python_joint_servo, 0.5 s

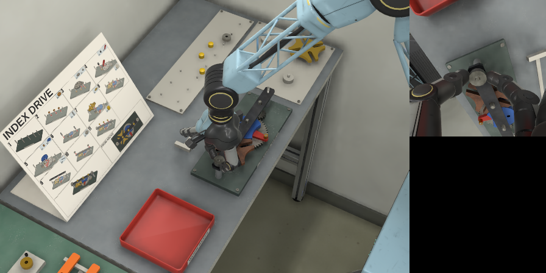R joints 14 27 27 118 -21 39 52, 618 81 79, 1 -2 -100, 91 -42 2, 25, tips 0 -25 176, 30 122 160, 0 23 179, -30 123 158. Torso joints 495. Base. Camera 154 940 1371, 32 -54 -78, -86 -51 0
arm.servo_j([0.238, 0.473, 0.470, 2.061, -0.363, 0.677, 0.907])
arm.gripper.move(0.025)
arm.move_thumb(0.000, -0.025, 0.176)
arm.move_index(0.030, 0.122, 0.160)
arm.move_middle(0.000, 0.023, 0.179)
arm.move_ring(-0.030, 0.123, 0.158)
torso.move(0.495)
base.move(0.000, 0.000, 0.000)

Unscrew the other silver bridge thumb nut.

arm.servo_j([0.245, 0.474, 0.478, 2.061, -0.369, 0.678, 0.876])
arm.gripper.move(0.007)
arm.move_thumb(0.000, -0.004, 0.167)
arm.move_index(0.030, 0.111, 0.168)
arm.move_middle(0.000, -0.010, 0.163)
arm.move_ring(-0.030, 0.111, 0.169)
